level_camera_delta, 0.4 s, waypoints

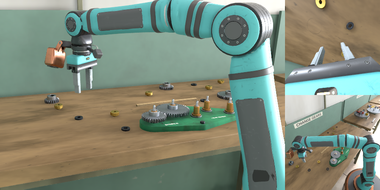R -205 323 1092, 1 100 0, -48 0 -88, 54. Base. Camera 408, 1 30 95, 100 -2 0

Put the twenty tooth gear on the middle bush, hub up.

R366528577500475501500 B500500500
